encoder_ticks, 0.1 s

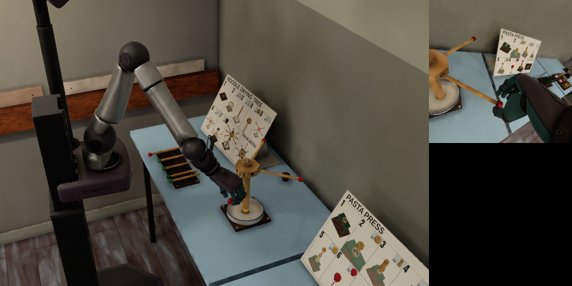R joints 23 26 -24 113 -102 -21 109, 461 -286 1015, 10 14 -99, 80 -60 0, 27, tips 14 27 124, 21 67 125, 4 69 125, -12 69 122, -28 66 109. Torso joints 741. Base. Camera 14 -1545 2115, 24 80 -55, 96 -30 0
2309,2342,1778,3339,891,1809,3283,27,14,27,124,21,67,125,4,69,125,-12,69,122,-28,66,109,741,0,0,2048

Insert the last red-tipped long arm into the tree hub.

2216,2256,1740,3415,813,1869,3408,21,15,29,124,21,63,125,4,64,125,-12,64,122,-28,66,109,741,0,0,2048
